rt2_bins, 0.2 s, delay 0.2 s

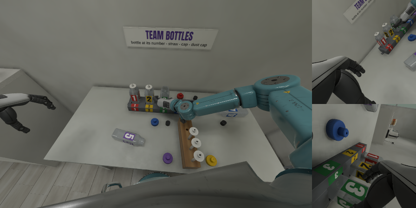R 547 -140 123, 84 -23 -49, 25 97 -2, 74, tips 15 0 125, 21 90 126, 4 89 126. L 397 373 293, 0 0 -100, -90 43 0, 85, tips 15 3 124, 21 -97 125, 4 -97 125. Base. Camera 127 -13 621, 61 -11 -78, -18 -98 0

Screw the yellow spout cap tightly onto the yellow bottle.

0 107 129 157 130 140 130 52 128 128 128 128 128 128 128 128 128 128 128 128 128 128 128 31 128 128 128 128 128 128 128 128 128 128 128 128
